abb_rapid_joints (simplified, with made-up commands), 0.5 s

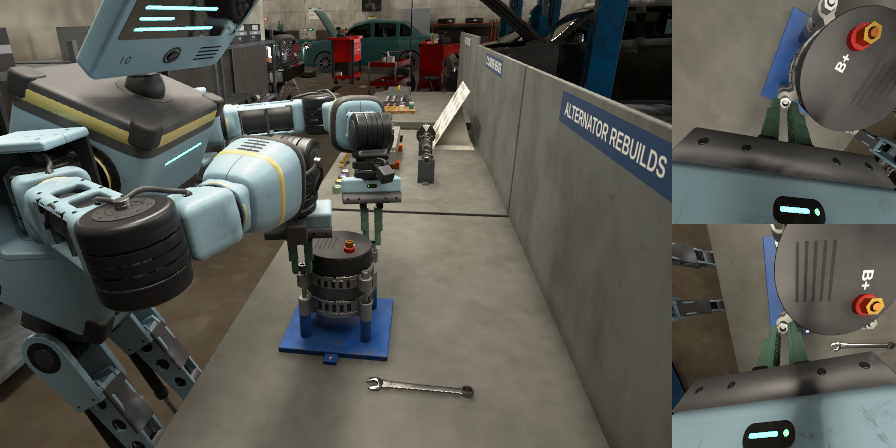R joints 117 45 -87 122 99 -82 -22, 407 -133 1005, -2 21 -98, 99 14 1, 12. L joints 117 16 -89 86 96 -81 -12, 523 -7 1004, 4 -20 -98, -99 -15 -1, 12. Torso joints 435. Base. Camera 568 -885 1397, -12 92 -38, 99 12 -2
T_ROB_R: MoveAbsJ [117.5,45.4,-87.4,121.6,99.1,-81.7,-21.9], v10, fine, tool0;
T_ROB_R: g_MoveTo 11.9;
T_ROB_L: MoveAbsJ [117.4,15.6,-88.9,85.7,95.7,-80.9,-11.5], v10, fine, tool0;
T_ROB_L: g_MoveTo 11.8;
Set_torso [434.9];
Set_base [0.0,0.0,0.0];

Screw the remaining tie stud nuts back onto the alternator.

T_ROB_R: MoveAbsJ [118.1,45.9,-88.9,125.1,94.5,-79.8,1.2], v30, fine, tool0;
T_ROB_R: g_MoveTo 0.3;
T_ROB_L: MoveAbsJ [115.5,14.2,-87.3,80.8,98.1,-83.7,-35.3], v40, fine, tool0;
T_ROB_L: g_MoveTo 0.0;
Set_torso [436.0];
